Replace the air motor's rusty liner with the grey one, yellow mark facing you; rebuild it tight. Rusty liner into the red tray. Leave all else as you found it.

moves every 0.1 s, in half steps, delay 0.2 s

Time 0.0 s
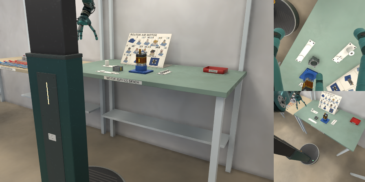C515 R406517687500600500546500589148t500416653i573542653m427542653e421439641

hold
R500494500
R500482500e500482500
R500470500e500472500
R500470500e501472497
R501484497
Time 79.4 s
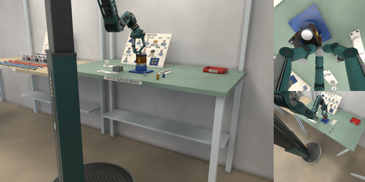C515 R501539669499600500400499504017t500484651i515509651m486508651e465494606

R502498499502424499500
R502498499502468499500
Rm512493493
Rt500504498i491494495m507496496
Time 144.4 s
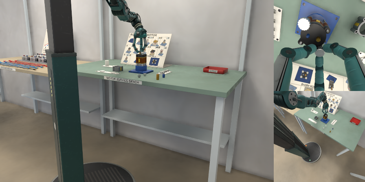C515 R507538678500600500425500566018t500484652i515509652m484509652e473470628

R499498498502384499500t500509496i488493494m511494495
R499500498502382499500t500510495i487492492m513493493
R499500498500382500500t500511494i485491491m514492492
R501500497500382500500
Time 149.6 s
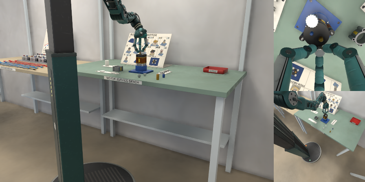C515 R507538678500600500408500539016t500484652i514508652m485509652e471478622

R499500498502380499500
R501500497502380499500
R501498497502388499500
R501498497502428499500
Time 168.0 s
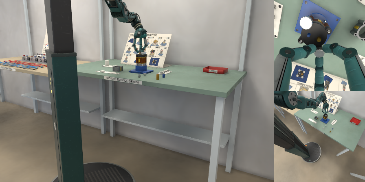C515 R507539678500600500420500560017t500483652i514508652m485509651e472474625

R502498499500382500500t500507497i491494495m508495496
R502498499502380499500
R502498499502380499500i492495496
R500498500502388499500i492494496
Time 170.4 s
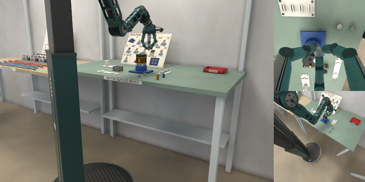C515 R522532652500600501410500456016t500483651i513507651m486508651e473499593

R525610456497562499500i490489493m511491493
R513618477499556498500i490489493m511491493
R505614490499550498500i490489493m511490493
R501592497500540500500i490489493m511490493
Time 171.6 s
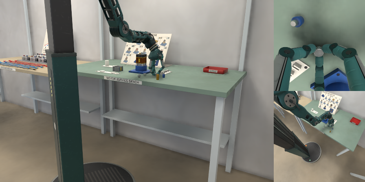C515 R532571636500600500405500531018t500482652i514508652m485509651e475500590

Rt500494500i507504500m495503500
Rm495503500
Rt500496501i506503501m496503501
R500498500t500498501
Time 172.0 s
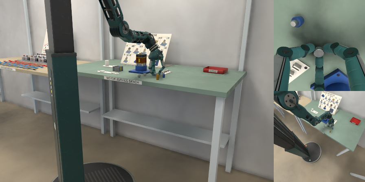C515 R532572636500600500405500531024t500479652i517510652m482510651e475500590

R500490500m498501501
R500480500500502500500
R500456500500506500500
R500428500500508500500
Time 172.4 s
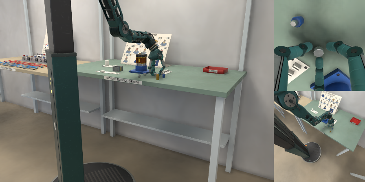C515 R532571636500600500405500531034t500474652i522513652m478513652e475500590

R499400503500508500500t500502500i499499500m501499500
R494384508501510502500t500504498i495497498m505497498
R484378522501514502500t500502500i498499500m502499500
R472384537500516500500t500502499i498499499m502499499
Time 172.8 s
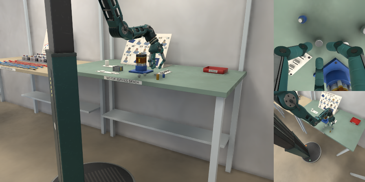C515 R532558636501600500406500535035t500475653i522513652m478513652e474500590

R456406559498514501500t500506498i493496497m507496497
R439438582499512503500t500500501i499500500m501500500
R430468593499512503500t500503499i495497498m505497498
R431488589498510501500t500498501i503502502m497502502
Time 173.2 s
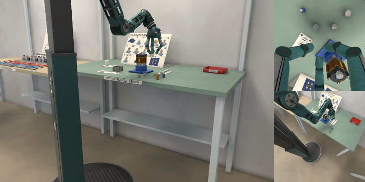C515 R526535642501600501410500544025t500479651i518510651m482510651e475497597

R445500569500508500500t500502500i498499500m502499500
R464504544500508500500t500497501i503502502m496502502
R484504520t500498501m498501501
R494502508
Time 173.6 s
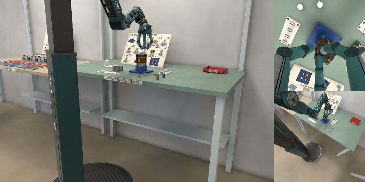C515 R513531660501600500414501551023t500480651i517510651m483510651e472490610

hold
hold
hold
hold
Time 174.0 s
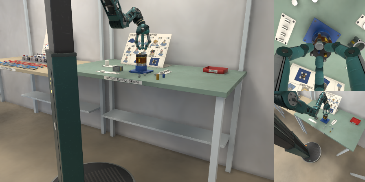C515 R511532662500600500415500553027t500478652i518511652m482511652e472488612

R500514500501504502500
R502526499501508502500
R502532499500508500500
R502530499500508500500t500503500i498499500m501499500
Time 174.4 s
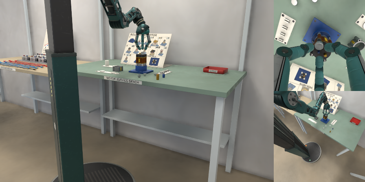C515 R510532663500600500415500553027t500478652i518511652m482511652e472488612

R500520500500502500500t500505500i496498500m503498500
R500508500500496500500t500505500
R498502501500492500500t500504500i497498500m503498501
R500502500500486500500t500502499i497498499m502499499
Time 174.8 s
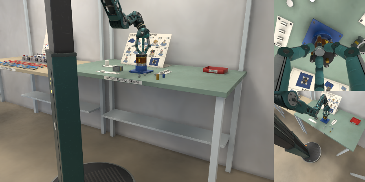C515 R511538663500600500418500557023t500480652i517510652m483510652e472488612

R500502500500446500500t500506497i492495496m508496496
R498502501500404500500t500511494i486492492m513492492
R499500498502378499500t500511494i485491491m514492492
R499500498502374499500
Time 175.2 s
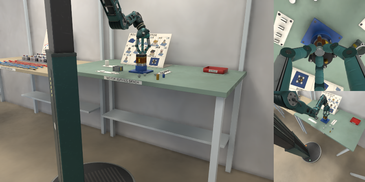C515 R511539663499600500409499543018t500483652i515509652m485509652e471490610

R499500498502374499500
R499498498502382499500t500508497i490494495m510494495
R499498498502428499500t500503499i496498499m503498499
R499498498502486499500t500499500i501500500m499500500
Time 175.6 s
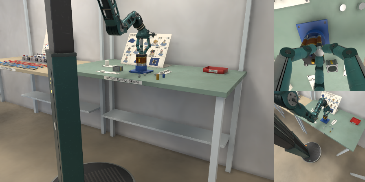C515 R511539663499600499409499459016t500484651i514508651m486508651e468498598

R499500498500552500500m499501500
R499500498501598502500t500499499i502501499m499501499
R498498501500622500500t500499500
R501496502500626500500t500500499
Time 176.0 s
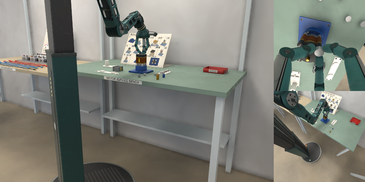C515 R511539663500600500422500437019t500482652i515509652m484509652e468499596

R501496504498626501500m499500500
R501498502498618501500t500501500i500500501m500500501
R502500499497574499500t500502501i498499501m502499501
R502502499499526498500m502499501
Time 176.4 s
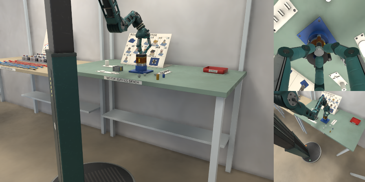C515 R510538663499600501404499527022t500481651i516509651m483510651e470492607

R500502500500498500500t500502501i498499501m503498501
R500500500500484500500t500503499i495497498m504498498
R500502500500446500500t500507496i489494494m510494494
R498502501500402500500t500507496
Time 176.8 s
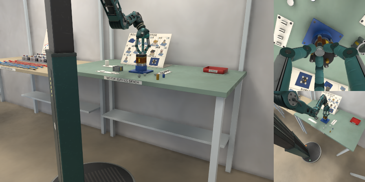C515 R511538663500600500417500556019t500483653i516509653m484509653e472488611

R499500498500378500500
R499500498500374500500t500508496i489494494m510494494
R499500498500374500500t500509496i488493493m512493494
R499500498502382499500t500510495i486492492m514492492
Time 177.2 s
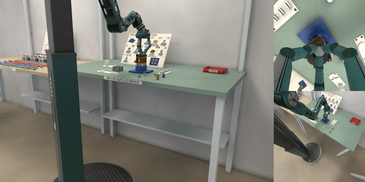C515 R511539663499600500400499502017t500484652i514508652m485509651e469495603

R500498500502422499500
R500498500502468499500
hold
Rt500506497i491495495m509495495
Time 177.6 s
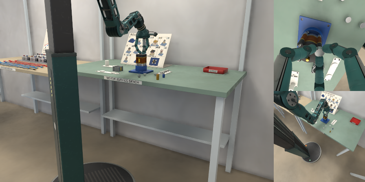C515 R511539663500600499426500432016t500484651i514508652m485508651e469500595

hold
hold
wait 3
R499498498500506500500t500503499i495497498m504497498
R499498498500518500500t500501500i499500500m500500501
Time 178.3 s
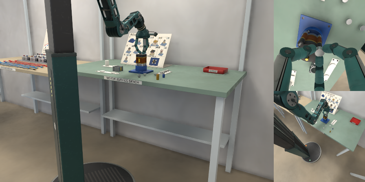C515 R511539663500600500428500430017t500484651i514508652m485509651e469500594

R497498499501558502500t500499500i501500500m499500500
R497500499501598502500t500498500i501501500m499501500
R498498501500622500500i502501499m499501499
R501496502497626499500t500500499
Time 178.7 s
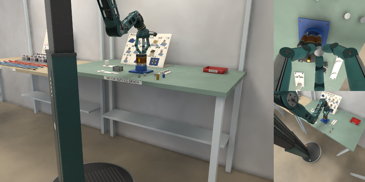C515 R510538662499600500412499452020t500482652i515509652m484509652e468499596

R501496504497626499500i501501500
R501500502498618501500t500502501i500500501m500500501
R502500499500574500500t500503501i498499501m502499501
R502500499t500498501i497498501
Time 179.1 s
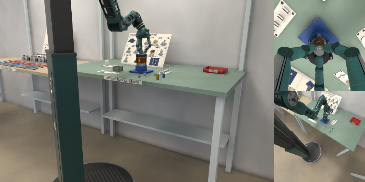C515 R510538663500600500407500537022t500481651i517510651m483510651e470492607

R500502500500498500500t500501500i499500500m499500500
R498500501500484500500t500505498i495497497m504498498
R498502501500444500500t500509496i491495494m509495495
R500502500500402500500t500509496i490494495m511494495
